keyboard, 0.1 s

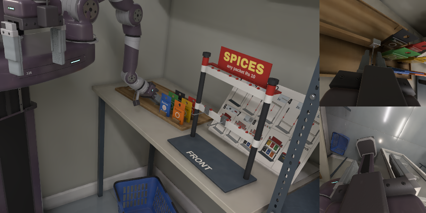R -228 182 565, 1 100 0, -48 1 -88, 94. L 60 561 1301, 70 64 31, 61 -32 -72, 22. Base. Camera 601, 4 41 91, 99 -10 0

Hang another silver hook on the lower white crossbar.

L> d2 f1
